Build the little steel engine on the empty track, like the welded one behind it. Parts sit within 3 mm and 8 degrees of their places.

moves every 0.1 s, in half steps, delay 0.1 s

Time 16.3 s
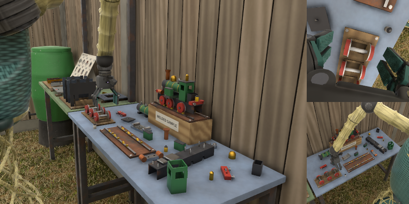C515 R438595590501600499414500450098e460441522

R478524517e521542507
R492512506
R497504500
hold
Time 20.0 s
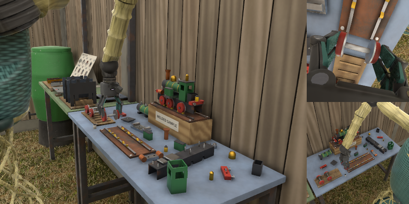C515 R452597563500600501414501449080e481436510

R554496410e525468466
R553496409e520468469
R553496409e515468470
R553496409e514472472
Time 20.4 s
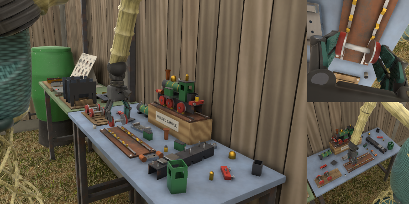C515 R464597543500600501414500449080e485428503

R553496412
R553498412
R552502413
R546504425
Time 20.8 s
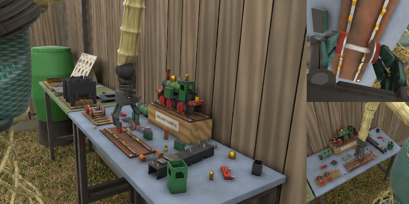C515 R475597524500600501414500449080e485423499

R536508437
R521512462
R510514484
R503508494
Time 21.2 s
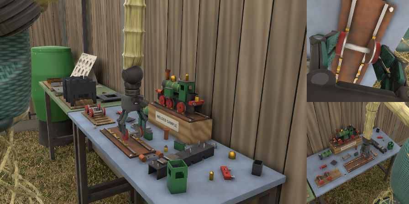C515 R481600515500600500414500449080e479423504

hold
hold
hold
hold
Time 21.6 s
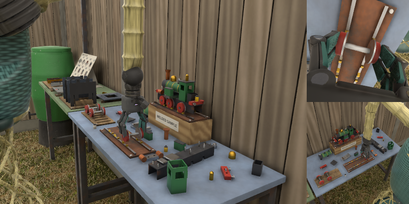C515 R481601514500600500414500449080e478423505

R499498501
R497498503
hold
R497496500
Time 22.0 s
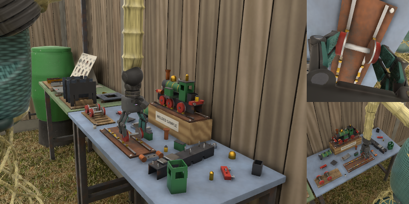C515 R481601515500600500414500449080e478424505

hold
hold
hold
R499500499
R499504499
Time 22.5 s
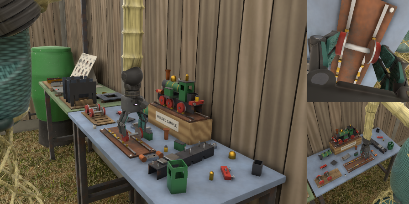C515 R481601515500600500414500449080e477424505

R499506499
R499506499
R500506500
R500506500
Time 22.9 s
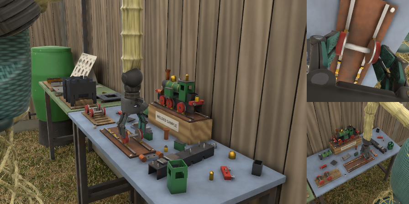C515 R480603515500600500414500449080e474426508

R499504499
R499504499
hold
hold
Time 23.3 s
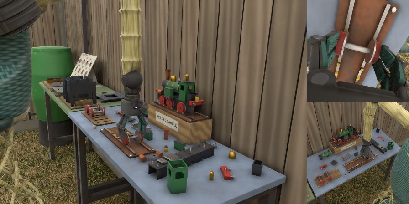C515 R480604515500600500414500449080e473427510

hold
R500502500500500500512
hold
hold
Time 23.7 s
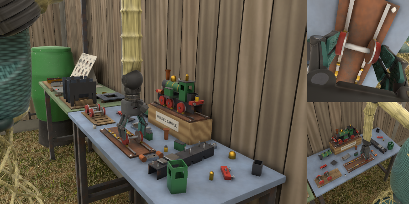C515 R480605515500600500414500449090e474427509

hold
hold
R500498500
hold
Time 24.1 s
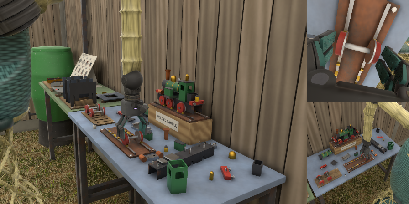C515 R480605515500600500414500449092e473427510

hold
hold
R500488500
R499474501
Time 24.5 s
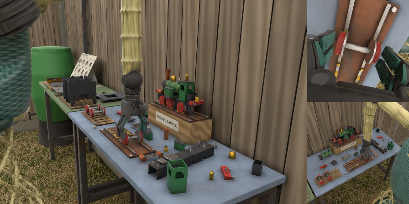C515 R480604515500600500414500449092e475426508

R494464509e562472443
R487464521e572476436
R475472545e556492451
R460482570
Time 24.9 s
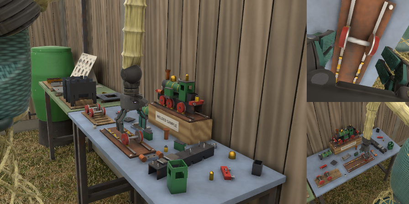C515 R478597518500600500414500449092e486422497

R446488587
R441492594500500500506
R440498595e496530524
R444500594
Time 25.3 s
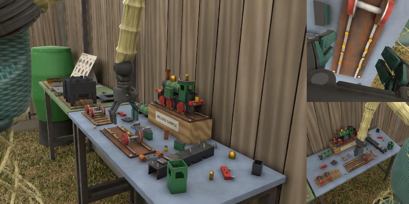C515 R467595537501600499414500449096e487426500

R444500594
R442500597
R440500598e478538537
R442500597e478542537
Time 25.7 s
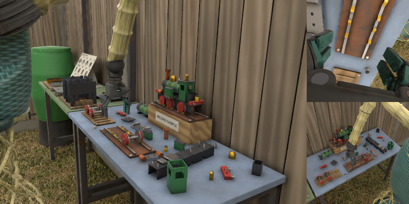C515 R455595558500600499414500449098e483434508

R444502594e472540537
R444502594e465540539
R440500595e465544539
R441500594
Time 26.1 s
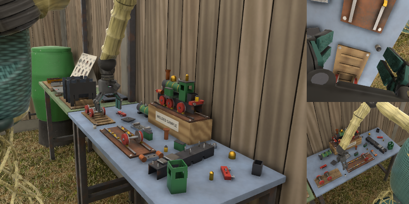C515 R443596579500600499414500449098e476444516

R443502595
R444506594
R448508587e472566531
R455510574e487568521
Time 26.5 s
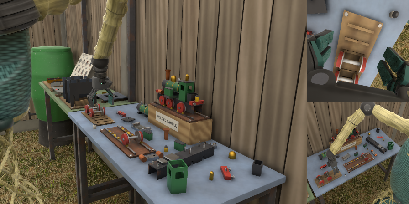C515 R430596600501600499414500448098e468456524

R472512551e494556514
R483512528e497538509
R492508511
hold
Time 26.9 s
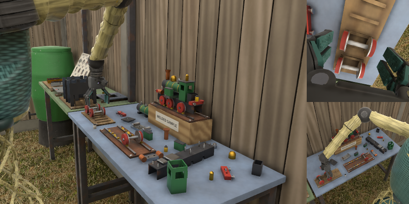C515 R424599609500600499414500449098e466466527

hold
hold
hold
hold
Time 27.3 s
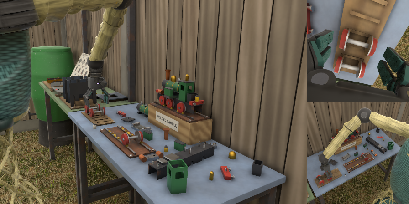C515 R424599609501600500414500448098e466465527

R503500500
hold
hold
hold
R499506499
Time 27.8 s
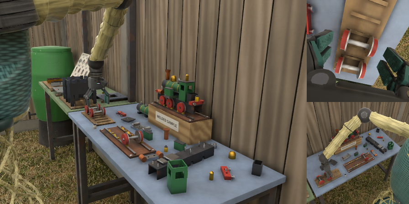C515 R425599609501600500414500448098e467465527

R499512499
R497524500
R497530500e506534503
R499528499e516538498
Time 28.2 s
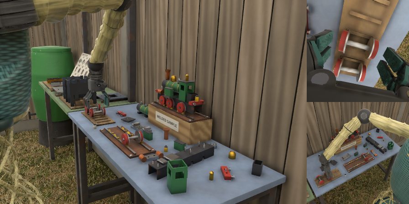C515 R424604609501600500414500448098e467470527

R501520499e516534498
R500508500500500500500
hold
hold
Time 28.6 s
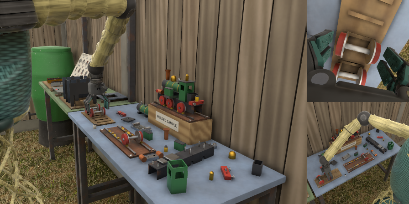C515 R424606609500600500414500449098e469474527

R500500500500500500471
hold
hold
hold
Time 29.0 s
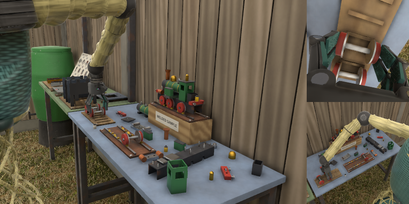C515 R424606609500600500414500449080e469474527

hold
hold
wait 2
R500488500
R501476499
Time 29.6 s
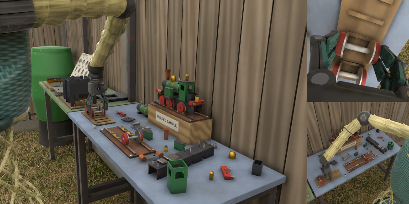C515 R424606609500600500414500449080e469474527

R507466487
R514462472
R531468449e539452474
R545478429e553454466
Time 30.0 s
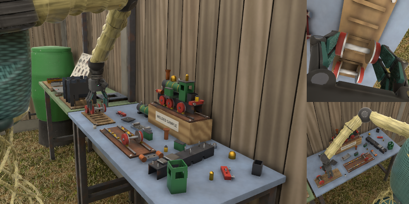C515 R428599603501600500414501449080e474465523

R552486416e556452460
R554488410e553448457
R554492408e551452457
R554494408e548458457
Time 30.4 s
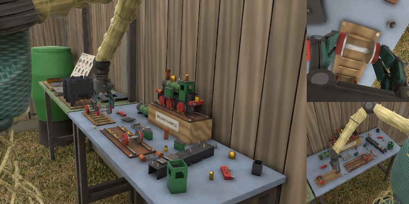C515 R439597584500600500414500449080e485454514

R554496408e545458454
R557496408e543460453
R557496408e539462454
R554496410e539466454
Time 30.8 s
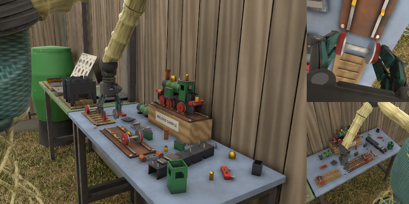C515 R451597564500600500414500449080e494445504

R554496410e538466453
R556498409e535470453
R553496412e532472453
R547498418e529476456
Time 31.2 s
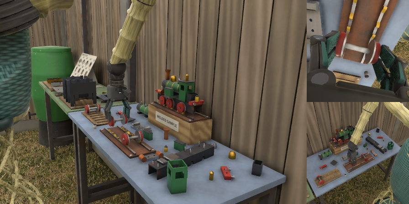C515 R463597545500600500414500449080e502438494

R538500436e521484467
R528506454e514494480
R515512476e504502496
R504516493e500510506
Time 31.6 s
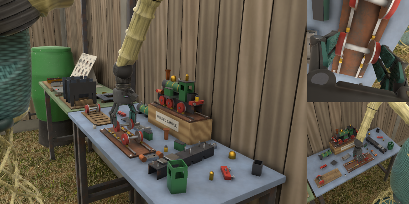C515 R469599534500600500414500449080e506436489

R500512500e499512507
Re500504503
R499496499501500499500
hold
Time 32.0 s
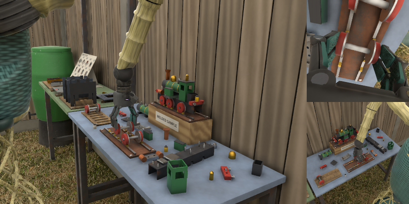C515 R470601534500600500414500449080e505437490

hold
hold
hold
R499496501
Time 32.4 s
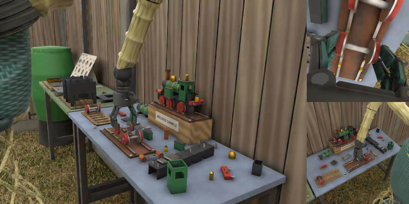C515 R469601534501600500414500449080e505437491

hold
R497498500
R497498500
hold
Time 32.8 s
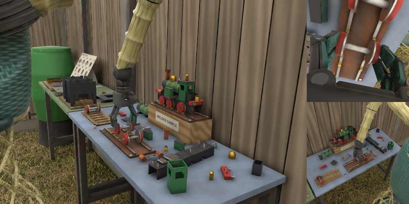C515 R469601534501600500414500449080e505437491

hold
R499498499
R499502499
R497506500499500501500e507512499
R497506500e507514499
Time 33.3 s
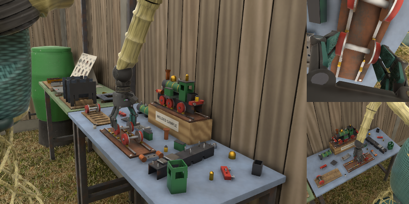C515 R469602534500600499414500449080e505438491

R499506499e501506501
R500506500e499506504
R500506500e499506504
R500506500e499506504
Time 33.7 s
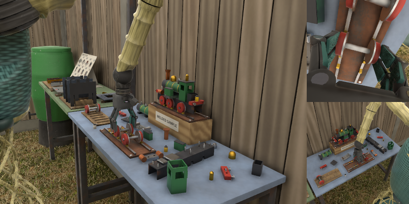C515 R469604534500600499414500449080e505440492

R500504500e500504503
Re499502501
hold
hold
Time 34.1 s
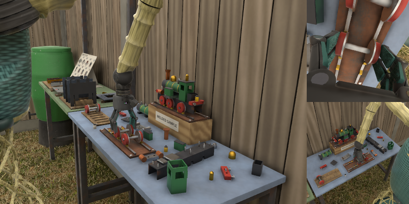C515 R469605534500600499414500449080e505441492

hold
R500500500500500500512
hold
hold
hold
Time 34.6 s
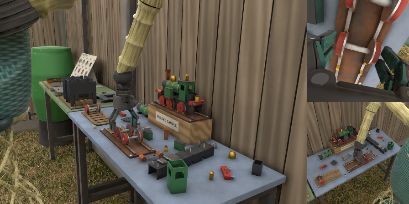C515 R469605534500600499414500449092e505441492

hold
hold
R497488500
R497476500
R494466509
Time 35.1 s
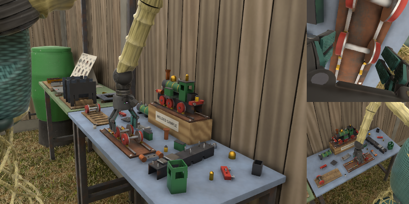C515 R469603534500600499414500449092e505439491

R489462520e498480490
R475470543e492494506
R460482567e482510524
R448490584e472520540
